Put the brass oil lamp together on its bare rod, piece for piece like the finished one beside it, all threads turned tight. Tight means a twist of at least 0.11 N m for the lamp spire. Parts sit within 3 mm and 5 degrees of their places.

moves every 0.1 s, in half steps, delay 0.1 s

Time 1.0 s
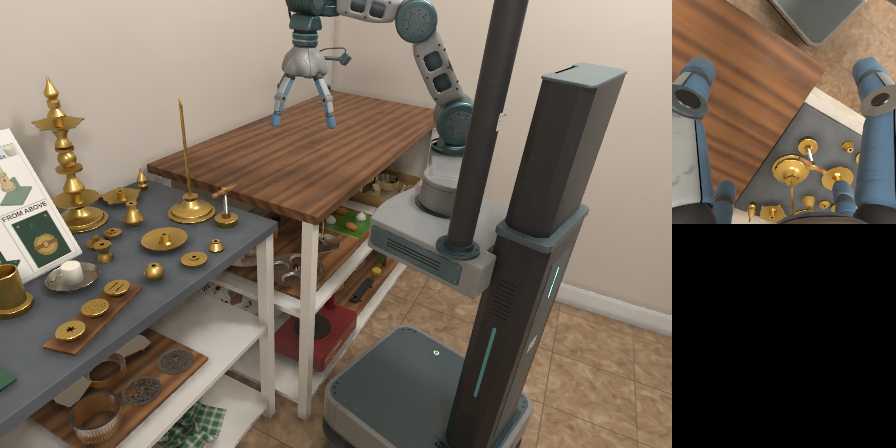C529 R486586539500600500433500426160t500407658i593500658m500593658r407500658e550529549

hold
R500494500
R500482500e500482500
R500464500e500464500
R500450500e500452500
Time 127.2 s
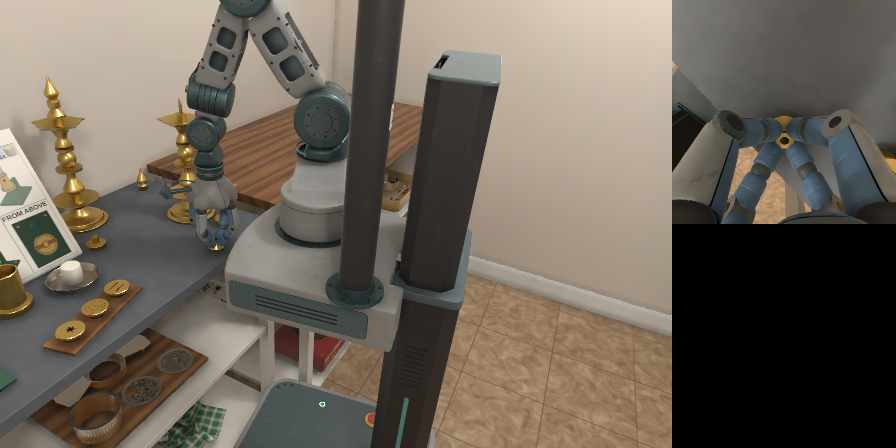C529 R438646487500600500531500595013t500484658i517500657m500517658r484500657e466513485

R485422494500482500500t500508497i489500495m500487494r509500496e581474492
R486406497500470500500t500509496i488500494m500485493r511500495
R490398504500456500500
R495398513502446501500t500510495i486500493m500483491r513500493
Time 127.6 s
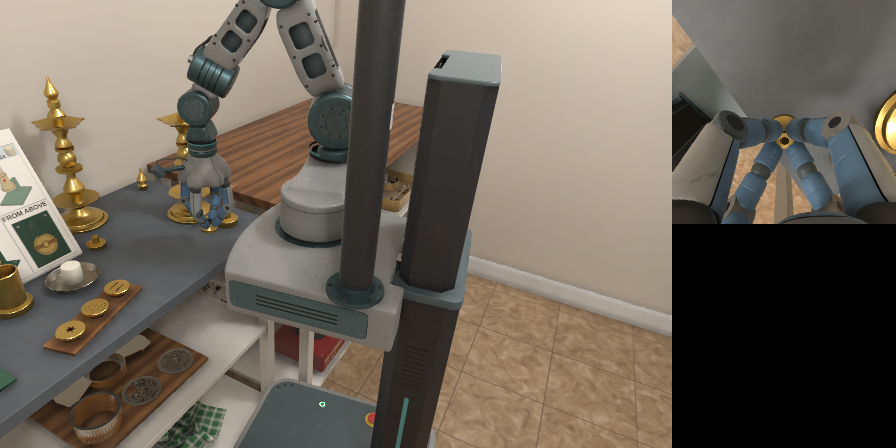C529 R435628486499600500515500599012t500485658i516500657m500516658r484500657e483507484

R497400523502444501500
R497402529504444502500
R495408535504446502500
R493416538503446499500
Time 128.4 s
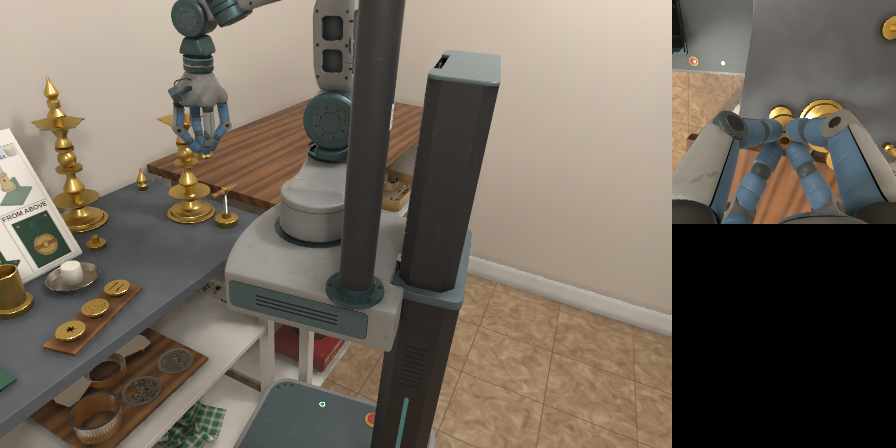C529 R433590501497600502442497581012t500485657i516500657m500516658r485500657e501503484

R476430575500488496500
R472436579500498496500
R467444582499502497500
R462452584
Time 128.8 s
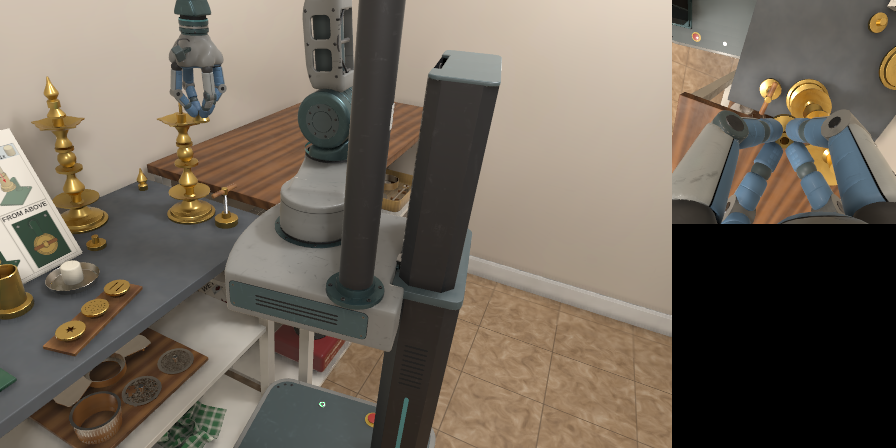C529 R428575517500600500436500577012t500485657i516500657m500516658r485500657e492504489

R459462580
R458472571
R463484550
R472494526
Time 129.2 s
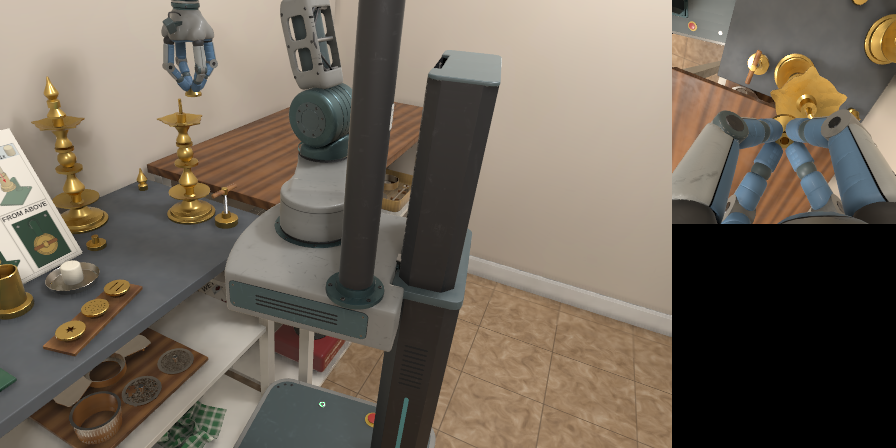C529 R419568533500600500436500577012t500485657i516500657m500516658r485500657e479507496

R484498507
R490500498
R494500498500500500500
hold
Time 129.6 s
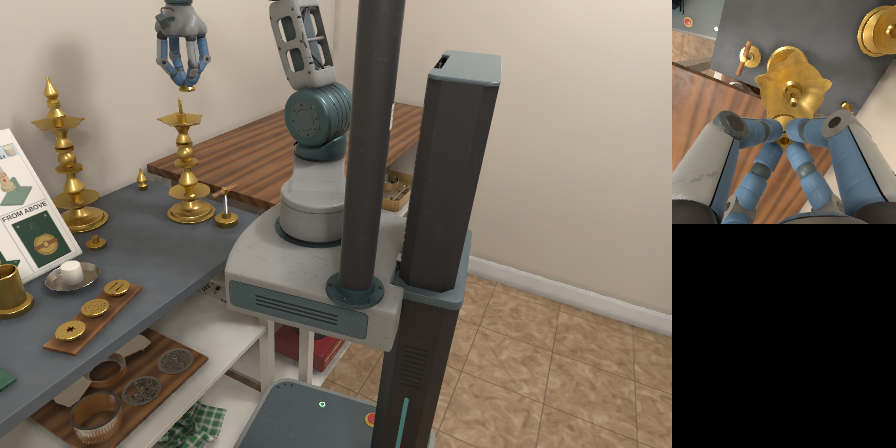C529 R416567535500600500436500577012t500485657i516500657m500516658r485500657e477507497

hold
hold
R496502494
R494502487
R492504482
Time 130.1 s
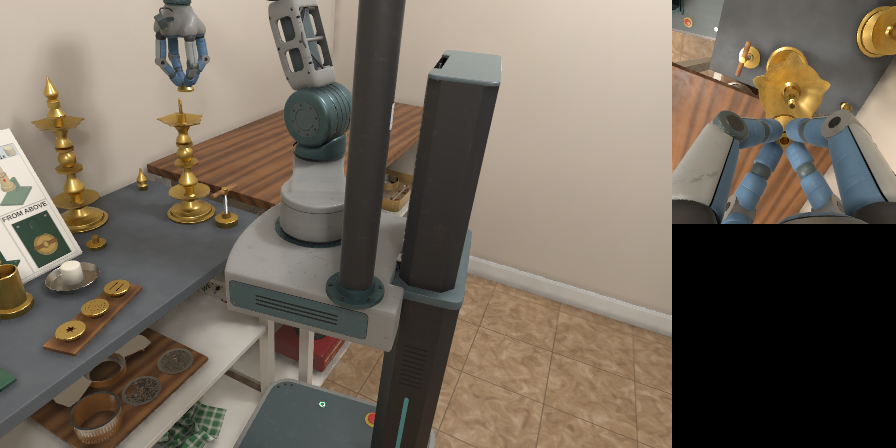C529 R415568534500600500436500577012t500485657i516500657m500516658r485500657e477507496

R491506479
R490508481
R492508484
R495510491
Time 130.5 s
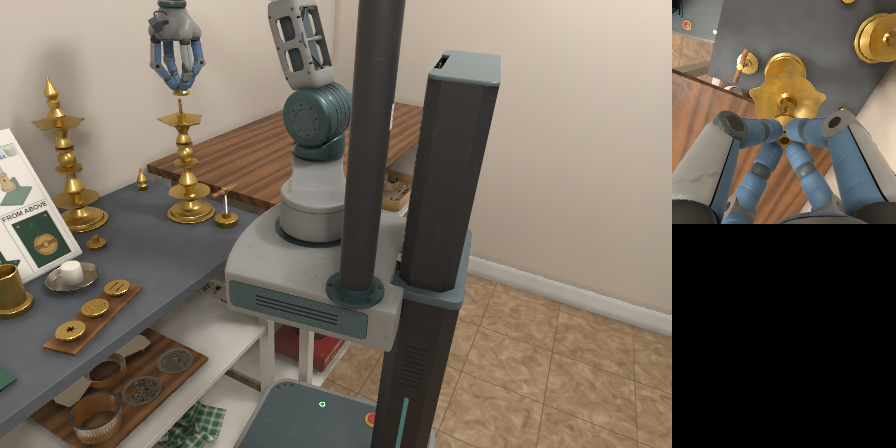C529 R414569530500600500436500577012t500485657i516500657m500516658r485500657e476507495

R499512497
R502512501
R500512500t500511495m501482491
R500508500
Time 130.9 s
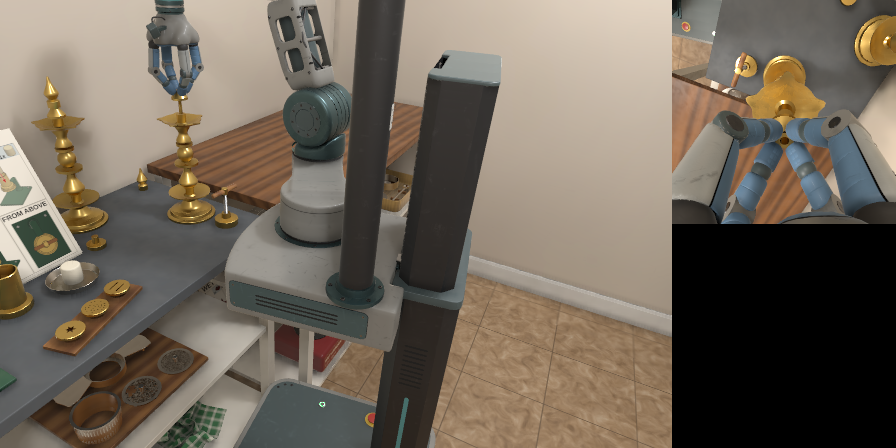C529 R413572530500600500436500577012t500485657i516500657m500516658r485500657e476507495

hold
hold
hold
R500518500502500501500
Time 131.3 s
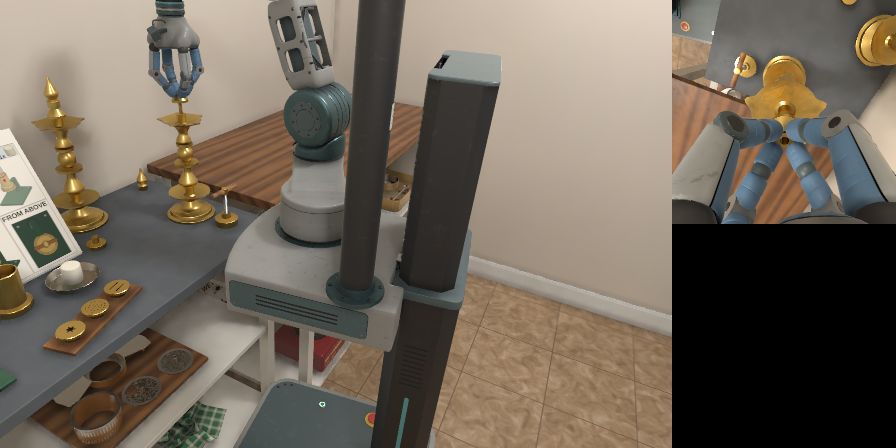C529 R413573530500600500436500577012t500485657i516500657m500516658r485500657e477507495

R500534500e504504502
R500534500e504508506
R500526500
R500514500
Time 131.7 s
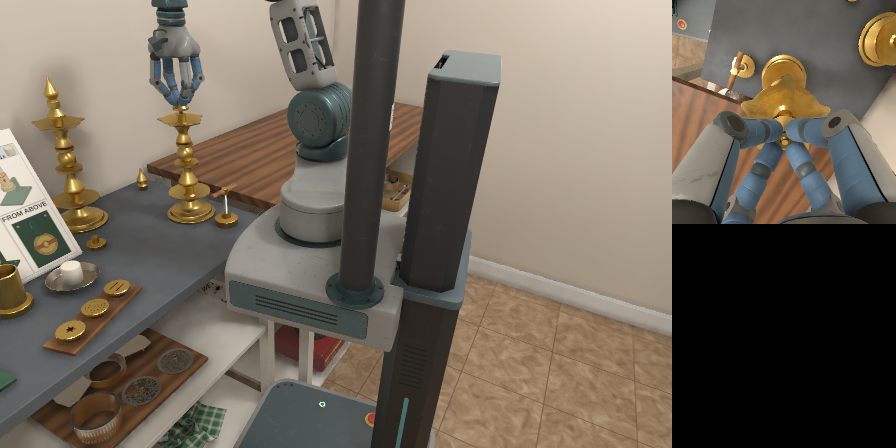C529 R413579530500600501436499577012t500485657i516500657m500516658r485500657e477508496

R498508499
R500502500
hold
hold
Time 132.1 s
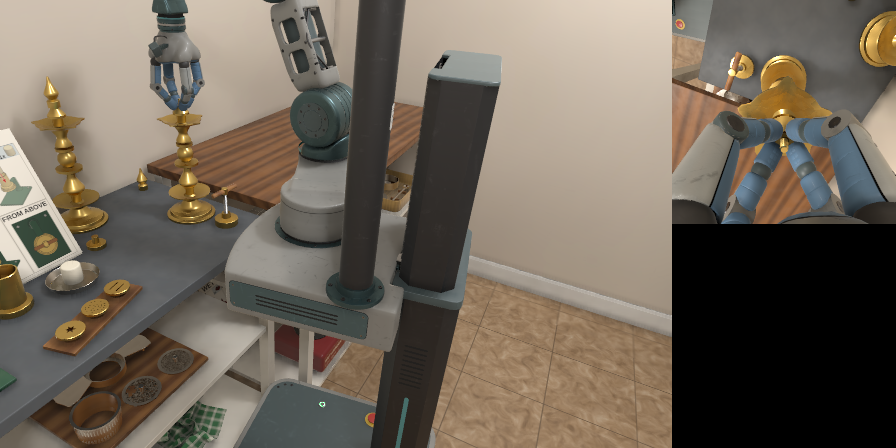C529 R413580530500600501436499577012t500485658i516500657m500516658r485500657e477508496

R500502500t500508496i489500495m501487493r510500495
Rt500503499i496500499m500495498r503500499
Rt500499500i501500500m500501500r499500500
Rt500497500i503500500m500503500r497500500
Rt500495500i505500500m500505500r495500500
